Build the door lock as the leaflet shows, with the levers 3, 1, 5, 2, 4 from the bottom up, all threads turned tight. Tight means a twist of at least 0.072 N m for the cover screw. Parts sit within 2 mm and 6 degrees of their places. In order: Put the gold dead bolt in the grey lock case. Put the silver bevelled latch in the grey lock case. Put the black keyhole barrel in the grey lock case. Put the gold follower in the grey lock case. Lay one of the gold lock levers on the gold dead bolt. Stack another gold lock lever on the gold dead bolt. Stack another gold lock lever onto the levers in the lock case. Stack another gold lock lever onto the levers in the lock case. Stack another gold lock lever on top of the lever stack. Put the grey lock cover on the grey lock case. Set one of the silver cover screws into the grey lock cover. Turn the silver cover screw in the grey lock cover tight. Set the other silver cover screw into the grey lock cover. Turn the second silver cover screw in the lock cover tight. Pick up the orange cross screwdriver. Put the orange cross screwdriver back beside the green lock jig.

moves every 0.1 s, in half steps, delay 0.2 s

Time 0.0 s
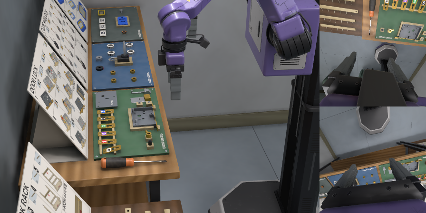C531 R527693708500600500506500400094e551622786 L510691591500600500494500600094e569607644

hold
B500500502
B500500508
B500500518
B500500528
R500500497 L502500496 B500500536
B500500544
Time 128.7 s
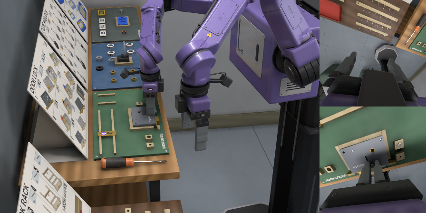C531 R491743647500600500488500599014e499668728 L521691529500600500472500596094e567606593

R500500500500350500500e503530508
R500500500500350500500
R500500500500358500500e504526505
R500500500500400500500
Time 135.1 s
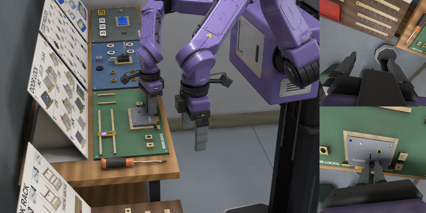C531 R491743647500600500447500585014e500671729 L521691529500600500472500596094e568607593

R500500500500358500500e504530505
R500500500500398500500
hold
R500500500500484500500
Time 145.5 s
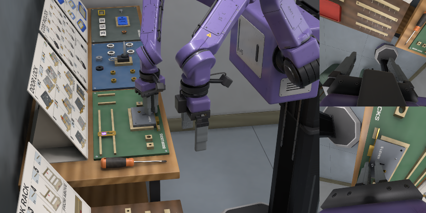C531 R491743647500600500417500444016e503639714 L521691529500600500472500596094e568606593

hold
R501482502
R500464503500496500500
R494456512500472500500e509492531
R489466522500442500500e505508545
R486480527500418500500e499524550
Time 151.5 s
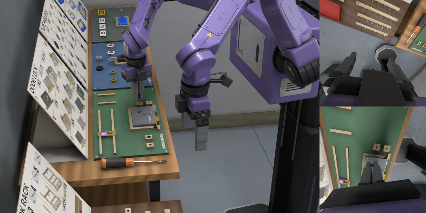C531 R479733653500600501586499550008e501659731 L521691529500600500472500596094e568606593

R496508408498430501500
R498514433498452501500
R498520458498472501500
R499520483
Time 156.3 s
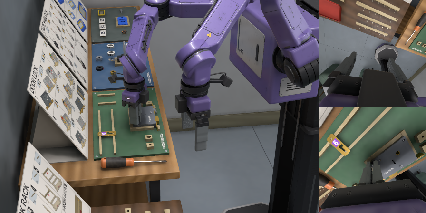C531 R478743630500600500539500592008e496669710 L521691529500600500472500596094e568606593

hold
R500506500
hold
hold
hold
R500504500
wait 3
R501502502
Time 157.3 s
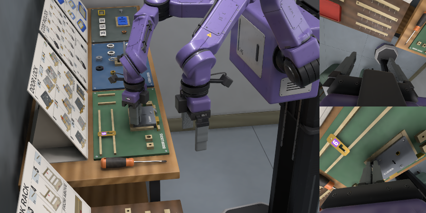C531 R478743630499600500539500592008e496669709 L521691529500600500472500596094e567606593

R502504499
hold
R500502497
R499502498
R499504498499500498500
R497504500
hold
R498502501
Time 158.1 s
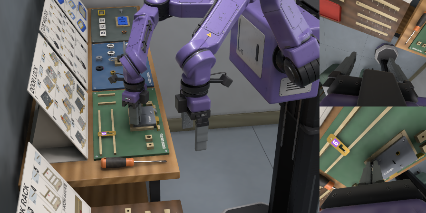C531 R478743630500600500539500592008e496669709 L521691529500600500472500596094e567606593

hold
R500504503
hold
hold
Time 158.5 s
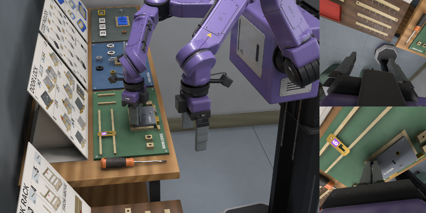C531 R478743630500600500539500592008e496669710 L521691529500600500472500596094e568606593

R502502503
R504504502
hold
R506504501
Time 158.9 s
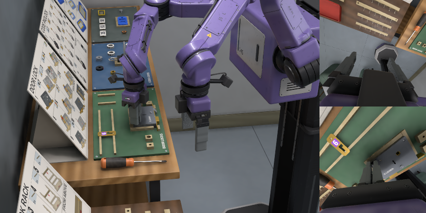C531 R478743630500600500539500592008e496669710 L521691529500600500472500596094e568606593

R506504498
hold
hold
R505502496
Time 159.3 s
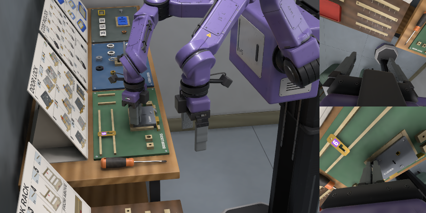C531 R478743630499600500539500592008e496669710 L521691529500600500472500596094e567606593

R500500500500500500500
hold
hold
hold
hold
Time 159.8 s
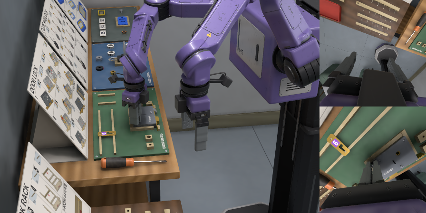C531 R478743630499600500539500592008e496669710 L521691529500600500472500596094e567606593

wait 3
R500500500500508500500
R500500500500546500500
R500500500499592498500e500480497
R502500499499628498500
R502500499499640498500e501470489
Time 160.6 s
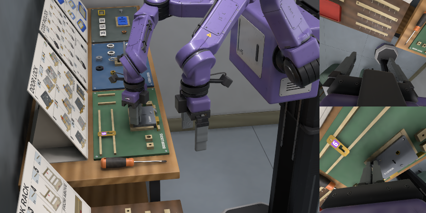C531 R478743630500600500545500589008e496668709 L521691529500600500472500596094e568606593

R500500500500642500500
R500500500500642500500e503470488
R500500500500642500500
R500500500500642500500e504468486
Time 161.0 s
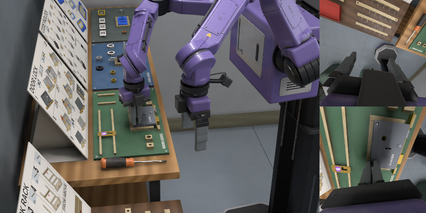C531 R478743630500600499595500532008e496663708 L521691529500600500472500596094e567606593

R500500500499642498500
R500500500499642498500e507464479
R502500499499642498500
R502500499500642500500e510462477
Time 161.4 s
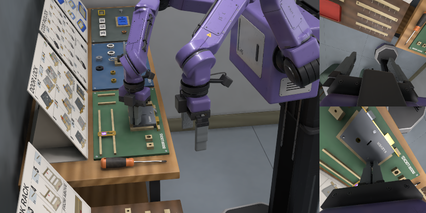C531 R478743630500600500587500450008e497657705 L521691529500600500472500596094e567606593

R502500499500642500500
R500500500500642500500e513462474
R500500500500642500500
R502500499500642500500e518460468
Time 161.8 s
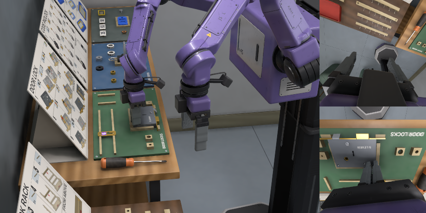C531 R478743630500600500520500402008e499650702 L521691529500600500472500596094e567606593

R502500499500642500500
R502500499500634500500e521464468
R500500500500594500500
R500500500500550500500
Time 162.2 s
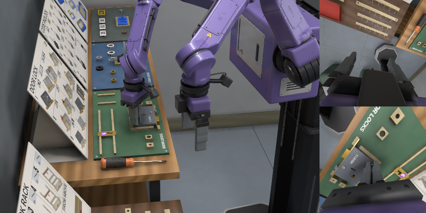C531 R478743630500600500440500420008e502642696 L521691529500600500472500596094e567606593

hold
hold
hold
R502500499500450500510
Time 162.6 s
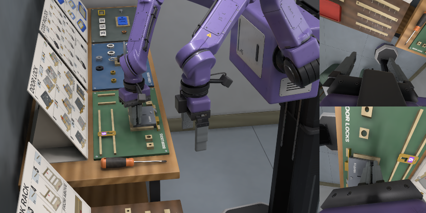C531 R478743630500600500413500452008e504639693 L521691529500600500472500596094e567606593

R502500499502402499506e483530527
R500500500502362499500
R498500501502352499500e477548539
R498500501500350500500
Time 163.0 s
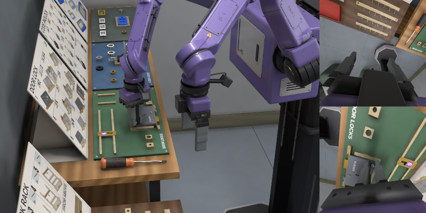C531 R478743630500600500426500433014e503641695 L521691529500600500472500596094e567606593

R500500500500350500500e482546532
R500500500500350500500
R500500500500350500500e487544528
R500500500500350500500
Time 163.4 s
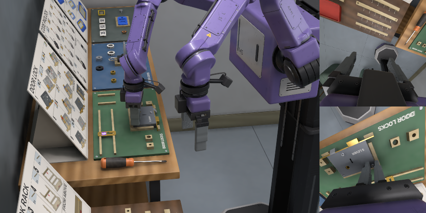C531 R478743630500600500505500400014e499648701 L521691529500600500472500596094e568606593

R500500500500350500500e490546523
R500500500500350500500
R500500500500350500500e493546523
R500500500500350500500
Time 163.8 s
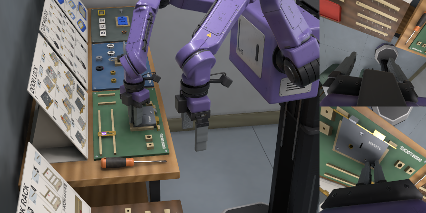C531 R478743630500600500581500441014e497655705 L521691529500600500472500596094e567606593

R500500500500350500500e496540514
R500502500500350500500
R500500500500350500500e498538514
R500500500500350500500
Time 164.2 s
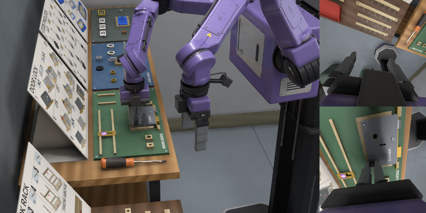C531 R478743630500600500597500526014e496663708 L521691529500600500472500596094e567606593

R500500500500350500500e500540510 Le500500500
R500500500498350501500
R500500500498350501500e502538512
R500500500498350501500
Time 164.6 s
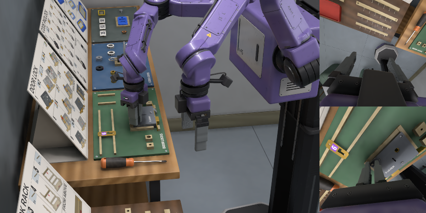C531 R478743630500600500541500591014e496669710 L521691529500600500472500596094e567606593

R500502500500350500500e502536503
R500500500500352500500
R500500500500352500500e504536502
R500500500500350500500
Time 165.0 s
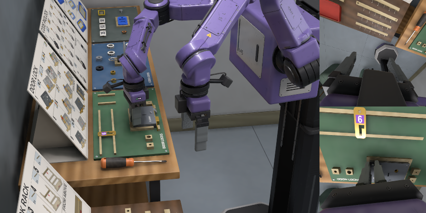C531 R478743630500600499454501589014e496675711 L521691529500600500472500596094e568606593

R501502502500358500500e505536503
R500500500500398500500
hold
hold
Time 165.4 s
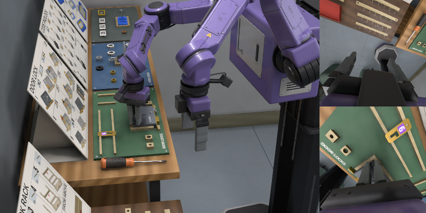C531 R478743630501600500402501522014e497680711 L521691529500600500472500596094e567606593

hold
hold
R501500502500550503486
R500500500500598503500e497478502
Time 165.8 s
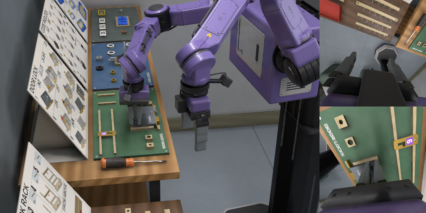C531 R478743630501600500400501499014e497682711 L521691529500600500472500596094e567606593

R500500500500638503500
R500500500500648500500e496472495
R500498500500650500500
R500498500500650500500e498474494
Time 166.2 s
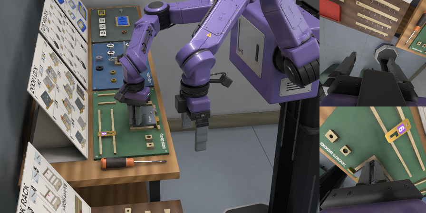C531 R478743630500600500409500542014e497679711 L521691529500600500472500596094e568606593

R502498499500650500500
R502498499500650500500e498468494
R502498499500650500500
R502498499500650500500e499468493
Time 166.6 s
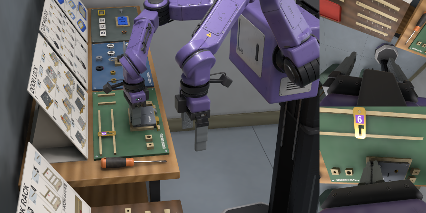C531 R478743630500600500475500597008e496674710 L521691529500600500472500596094e567606593

R502498499500650500500
R502500499500650500500e501470492
R502500499500650500500
R500500500500650500500e503466490
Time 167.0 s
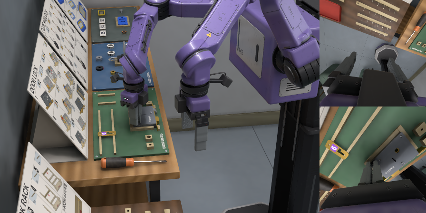C531 R478743630500600500560500580008e496667709 L521690529500600500472500596094e568606593

R500500500500650500500
R500500500500650500500e505462491
R500500500500650500500
R500500500500650500500e507464487
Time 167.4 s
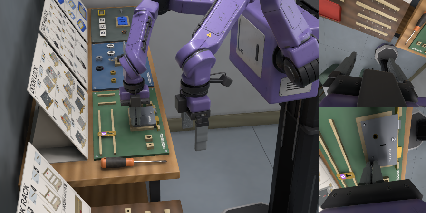C531 R478743630500600500600500504008e496661707 L521690529500600500472500596094e567606593

R500500500500650500500
R500500500500650500500e509462483
R500500500500650500500
R500500500500650500500e514458476
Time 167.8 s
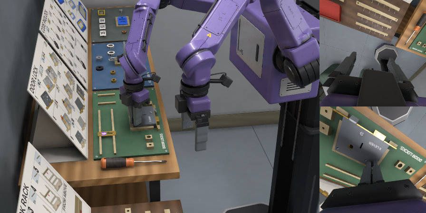C531 R478743630500600500566499425008e498654704 L521691529500600500472500596094e568606593

R500500500500650500500
R500500500500650500500e518458471
R500500500500650500500
R500500500500642500500e521460465
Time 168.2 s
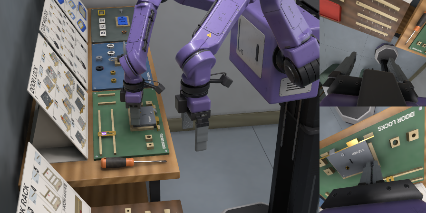C531 R478743630500600499483499402008e500647700 L521691529500600500472500596094e568606593

R500500500500600500500
R500500500500552500500
hold
hold
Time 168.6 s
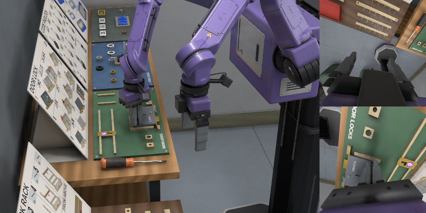C531 R478743630500600499416500446008e503640694 L521691529500600500472500596094e567606593

hold
R500500500501450502510
R500500500501402502506e483530527
R500500500501362502500
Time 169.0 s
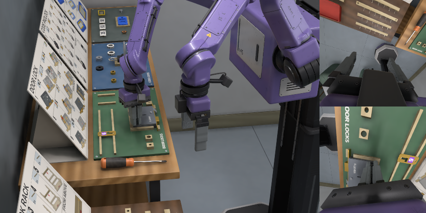C531 R478743630500600499412500452008e504639693 L521691529500600500472500596094e567606593

R498498501500352500500e477546541
R498498501500350500500
R500500500500350500500e482548535
R500500500500350500500
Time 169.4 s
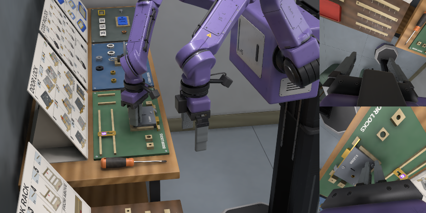C531 R478743630499600500461499408014e501645698 L521691529500600500472500596094e568606593

R501500502500350500500e487548528
R498500501500350500500
R501500502500350500500e490546523
R500500500500350500500
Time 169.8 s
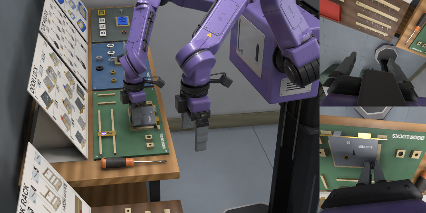C531 R478743630500600499547499412014e498652703 L521691529500600500472500596094e567606593

R502500499500350500500e494542518
R500500500498350501500
R500500500498350501500e496542514
R498500501498352501500
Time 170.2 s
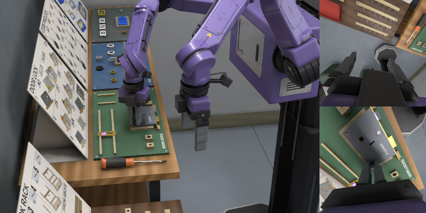C531 R478743630501600499598499482014e497660707 L521691529500600500472500596094e567606593

R501500502501350502500e497542510
R500500500501350502500
R500500500501350502500e499536506
R500500500500352500500
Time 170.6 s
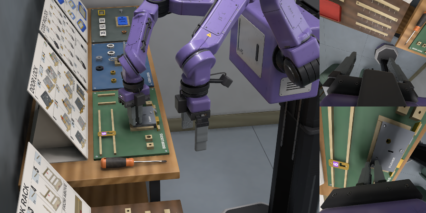C531 R478743630501600499576500564014e496666709 L521691529500600500472500596094e567606593

R500500500500350500500e501536504
R500498500500350500500
R500500500500350500500e503538508
R501502502500350500500
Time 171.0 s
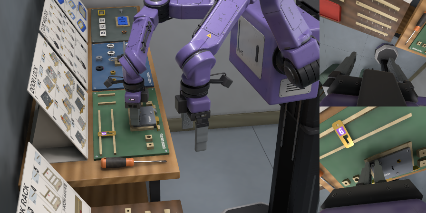C531 R478743630501600500498500600014e496672710 L521691529500600500472500596094e568607593

R500500500500350500500e504534505
R500500500500350500500
R500500500500358500500e504530502
R500500500500400500500
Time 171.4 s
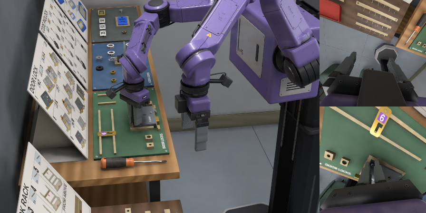C531 R478743630500600501421500561014e496677711 L521691529500600500472500596094e567606593

R500500500500448500500
hold
hold
hold
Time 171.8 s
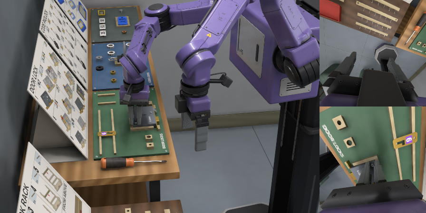C531 R478743630500600501400500500014e497681711 L521691529500600500472500596094e567606593

R500500500499550498486
R500500500497598500500e498486504
R500500500497640500500
R500500500498648501500e497478500
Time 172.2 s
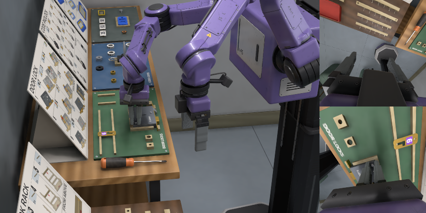C531 R478743630500600501400500504008e497681711 L521691529500600500472500596094e567606593

R500500500500650500500
R498500501500650500500e498472497
R498500501500650500500
R498500501500650500500e498470494
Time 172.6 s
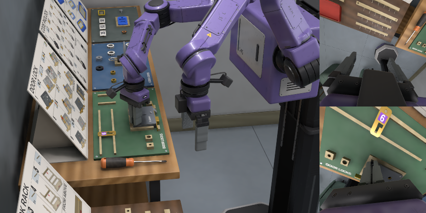C531 R478743630500600499436501577008e496677711 L521690529500600500472500596094e567606593

R498500501502650499500
R498500501502650499500e500466490
R500500500500650500500
R501500502500650500500e501466492
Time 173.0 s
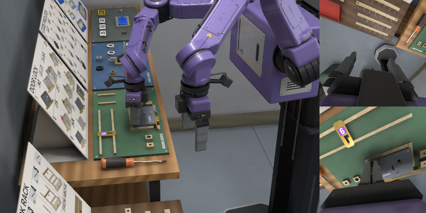C531 R478743630500600499520501598008e496671710 L522691529500600500472500596094e567606593

R501500502500650500500
R501500502500650500500e502468486
R501500502500650500500
R501500502500650500500e504464486
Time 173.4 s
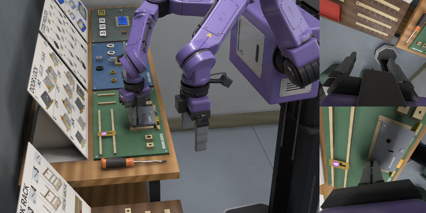C531 R478743630499600500589501546008e496665709 L521691529500600500472500596094e568606593

R501500502499650498500
R501500502500650497500e506464482
R501500502500650497500
R501500502502650499500e509462480
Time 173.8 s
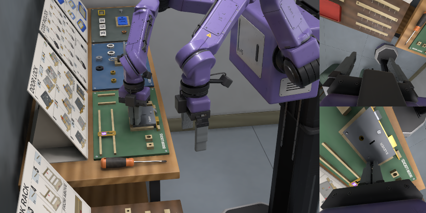C531 R478743630499600500592500460008e497658706 L521691529500600500472500596094e567606593

R501500502500650500500
R501500502500650500500e511462476
R503500500500650500500
R503500500502650499500e516460469
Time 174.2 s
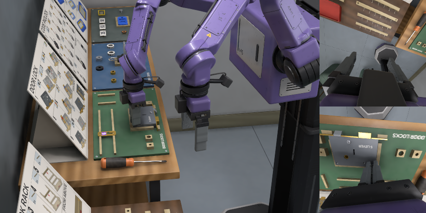C531 R478743630500600500526500404008e498651702 L521691529500600500472500596094e567606593

R503500500502650499500
R503500500500640500500e519462467
R502500499500600500500
R500500500500552500500
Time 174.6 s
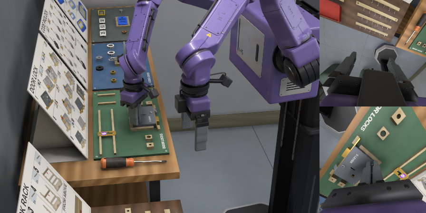C531 R478743630500600500441500419008e501644697 L521691529500600500472500596094e567606593

hold
hold
hold
R500500500501450502510
